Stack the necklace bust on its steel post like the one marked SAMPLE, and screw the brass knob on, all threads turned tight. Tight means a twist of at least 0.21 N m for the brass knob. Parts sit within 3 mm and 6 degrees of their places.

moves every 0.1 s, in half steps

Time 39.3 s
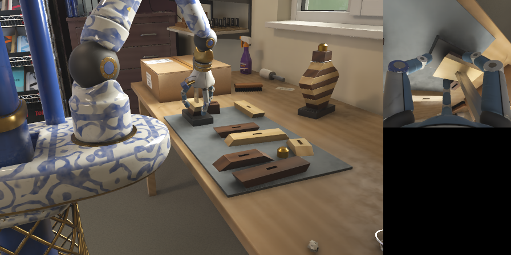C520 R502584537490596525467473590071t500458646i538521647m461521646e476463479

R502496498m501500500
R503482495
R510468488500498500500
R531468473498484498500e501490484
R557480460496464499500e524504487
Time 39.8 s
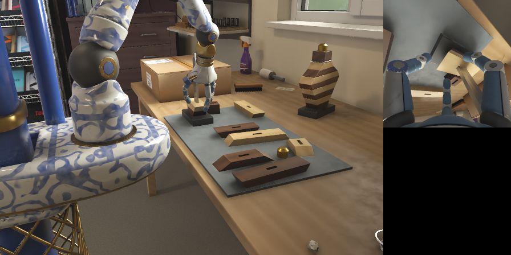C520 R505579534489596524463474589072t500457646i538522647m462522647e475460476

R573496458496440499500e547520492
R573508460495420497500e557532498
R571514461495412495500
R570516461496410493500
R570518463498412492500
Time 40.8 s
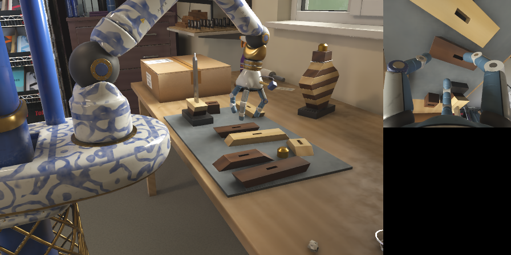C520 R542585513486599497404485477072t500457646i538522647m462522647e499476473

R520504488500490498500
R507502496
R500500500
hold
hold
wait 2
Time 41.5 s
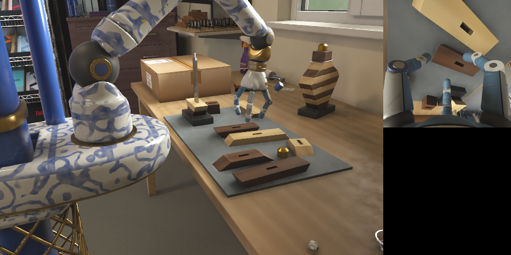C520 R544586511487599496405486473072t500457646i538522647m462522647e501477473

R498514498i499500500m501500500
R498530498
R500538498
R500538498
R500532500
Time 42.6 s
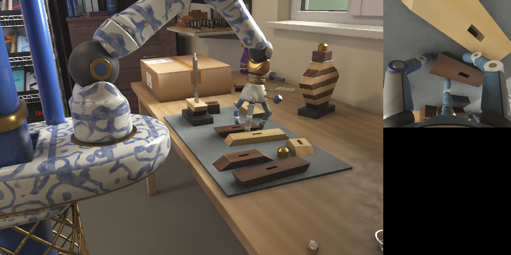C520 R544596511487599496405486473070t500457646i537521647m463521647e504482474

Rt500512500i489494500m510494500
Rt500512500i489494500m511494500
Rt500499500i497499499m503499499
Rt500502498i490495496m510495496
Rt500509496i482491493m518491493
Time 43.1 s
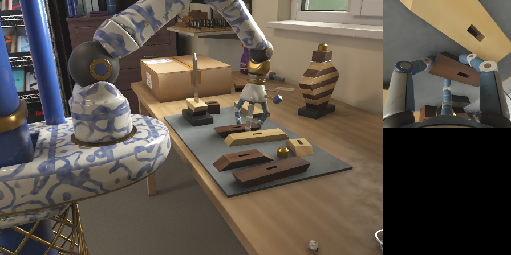C520 R544596511486599496405486473053t500467646i531516647m469517647e504482474

Rt500513495i479489491m521489491
Rm521491492
hold
hold
Ri479492493
R500492500i479492492
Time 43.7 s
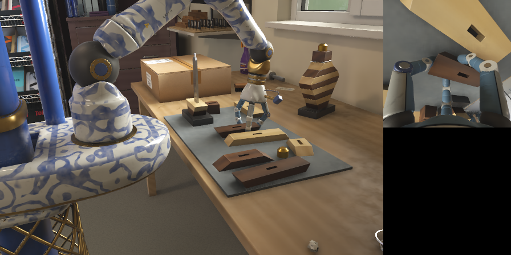C520 R544596511486599496405486473050t500469645i530515646m470515646e504483474

R500480500
R498460502502502500500
R499442504500506500500
R497426513498520502500t500508497i479492492m522492492
R491410526499538504500m522493492
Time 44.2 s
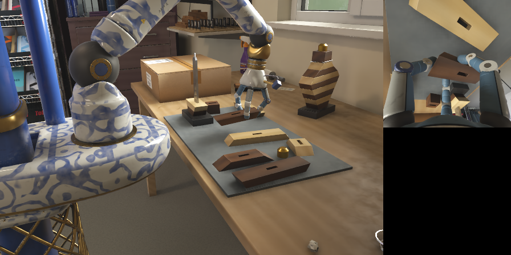C520 R543582513485599497402485483048t500471644i530515646m469515646e500477472

R488400539499550506500t500508498
R483400546500558508500i478493492
R482402553502560508500
R482402553502560508500e467478509
R480404553502560508500m522493492
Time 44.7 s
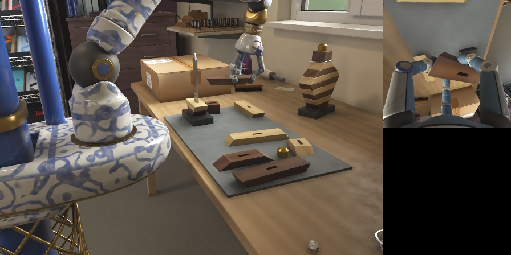C520 R538555526481598508409479536048t500471645i530515646m470515646e492469472

R476404554502562508500
R468408552504562507500m523494492
R457410550505560505500i478494492
R440420545505560505500
R420436537505560505500
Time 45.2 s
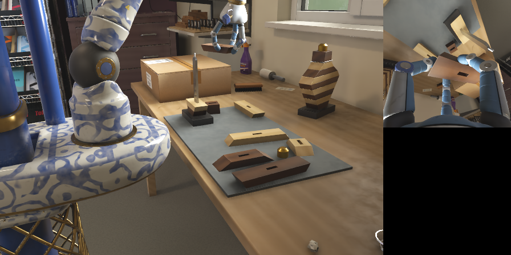C520 R526532540484596522444473578048t500471645i530515646m470515646e480460471

R409458525505554503500i477494492
R407480513505542503500
R423496504505528503500m523494492
R445502499
R469504498500504500500
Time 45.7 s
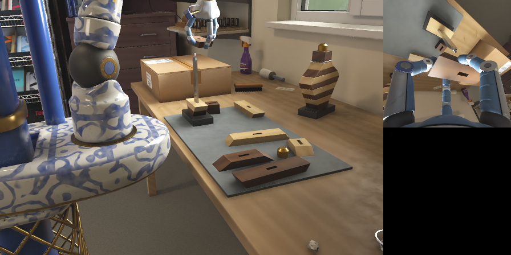C520 R506528542490595529468469589048t500471645i530515646m470515646e464450463

R488502500
Ri477494492
R500498500500498502500t500507498
hold
Ri477495492m524495492
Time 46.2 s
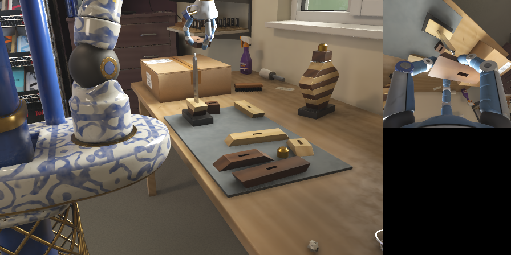C520 R506528542490595529468469589048t500471645i530515646m470516646e463450462

hold
hold
R496504491498500500500t500506498m523495492
R492508481i477495492
R488508474498500498500
R488510470496500499500
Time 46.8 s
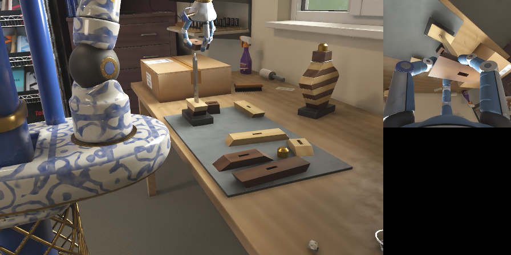C520 R504530538490596528468471590048t500471645i530516646m470516646e462449460

R489508476
R492506483498500500500
R496502491498500500500i477496492
Rt500505498
hold
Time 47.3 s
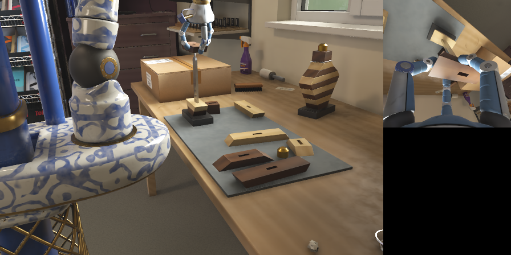C520 R503531535490596526468472591049t500471645i530516646m470516646e460448458

R500500500i476495492
hold
hold
R500506500t500505499m524496492
R500514498
R500520498i476496492
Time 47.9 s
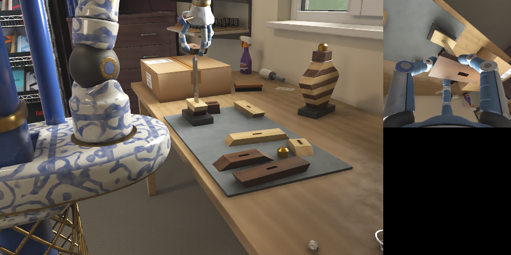C520 R503534535490596526468472591049t500471645i530516646m470516646e460448458

R500520498
R500520500
R500520500t500504499
R500518498
R500516498
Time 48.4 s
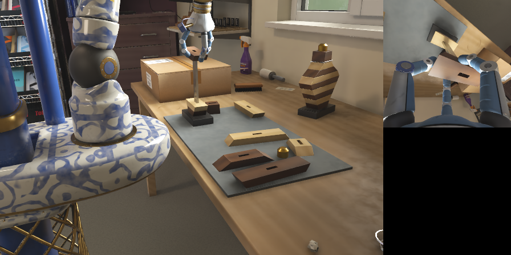C520 R503538535490596526468472590049t500471645i530516646m470517646e461449460

R500514500
hold
hold
hold
hold
R498502500
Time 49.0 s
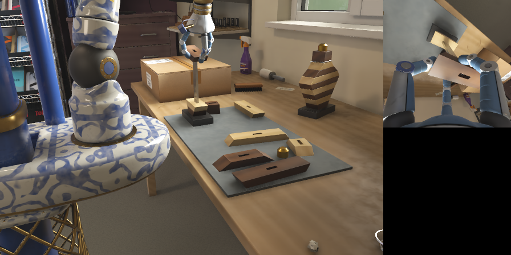C520 R503539535490596527468471590049t500471645i530516646m470516645e462449459

R498494500
R498490500
R498486500m524496492
R498482500t500503499i476495491
R498482500i475495491m525497492
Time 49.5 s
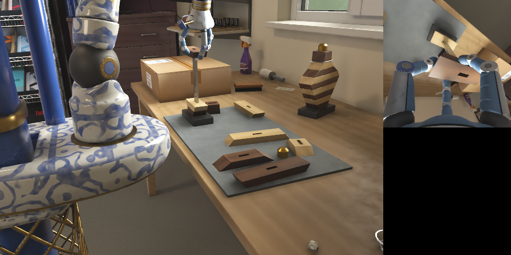C520 R502535535490596526468472591048t500472645i529517646m469516646e461449459

hold
R500496498i476495491
hold
Rt500502499
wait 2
R500506500498498502500
R500514500498496502500i476496491
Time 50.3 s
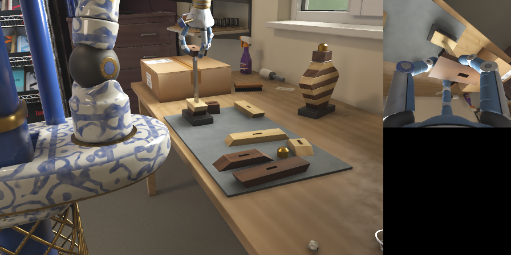C520 R502535535489596525468473591049t500472645i529517646m469516646e461449459

R500518500
R498516498
R498516498i476496492
R498516498
R498514500
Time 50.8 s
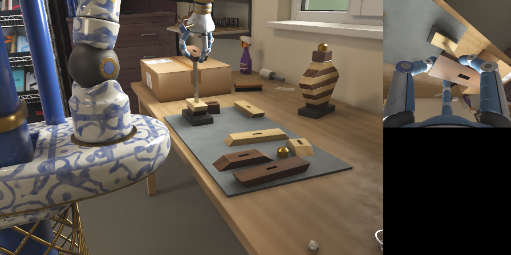C520 R502539534489596526467472590049t500471645i529517646m469517645e462449460

Ri477495492
hold
hold
hold
R500502502
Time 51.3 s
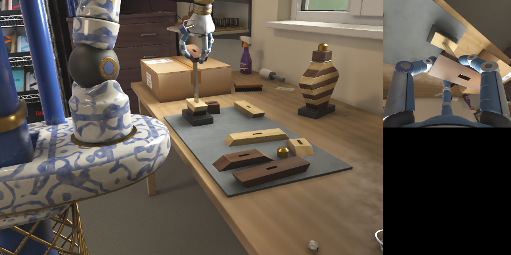C520 R502539534489596526467472590050t500470645i529517645m469517645e462449460

R501494504
R503490504
R502486502
R502482500498500500500
R500482500
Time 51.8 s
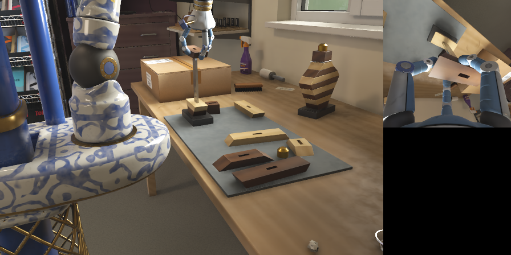C520 R503536535488596524467473590049t500472645i529517645m469517646e462449460

hold
hold
hold
R500504500496500499500
R500508500493500497500
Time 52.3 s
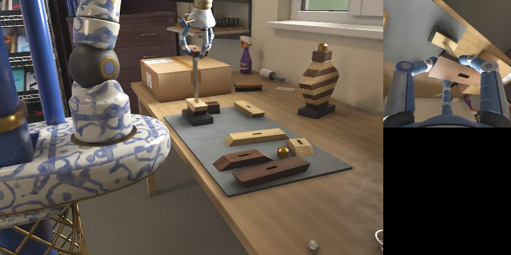C520 R503536535489597522467475591049t500472645i529517645m469517646e462449460

R500514502495500497500
R502518500
R500518498
R500516500
R500510500
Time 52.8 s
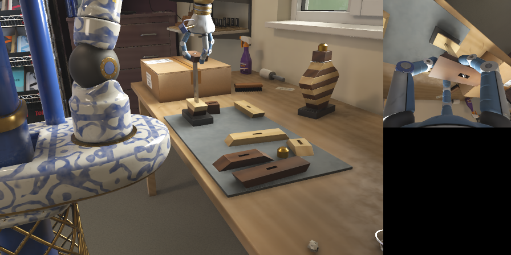C520 R503540535490597521466477591049t500472645i529517645m469517646e463450462

hold
hold
hold
hold
R500512502
R498528502
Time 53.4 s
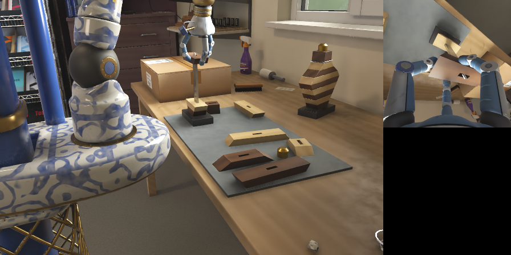C520 R503542535490597521466477591049t500472645i529517645m469517646e463450462

R498542502
R498552500e506510521
R500556500
R500558500
R500562500
